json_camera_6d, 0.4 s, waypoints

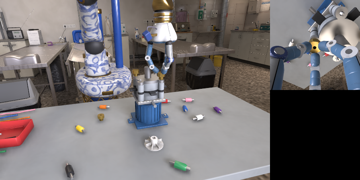R 90 -72 586, 3 93 36, -39 -32 86, 15, tips 0 -15 146, 14 7 146, -13 8 147. Base. Camera 1160, -3 -93 -36
{"arm": {"position": [0.090, -0.072, 0.586], "rotation": [-0.920, 0.164, -0.356, -0.391, -0.321, 0.863], "gripper": 0.015, "thumb": [0.000, -0.015, 0.146], "index": [0.014, 0.007, 0.146], "middle": [-0.013, 0.008, 0.147]}, "base": [0.000, 0.000, 0.000]}

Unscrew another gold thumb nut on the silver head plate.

{"arm": {"position": [0.091, -0.078, 0.582], "rotation": [-0.999, 0.015, 0.037, 0.029, -0.364, 0.931], "gripper": 0.016, "thumb": [0.000, -0.015, 0.147], "index": [0.015, 0.008, 0.147], "middle": [-0.013, 0.007, 0.147]}, "base": [0.000, 0.000, 0.000]}
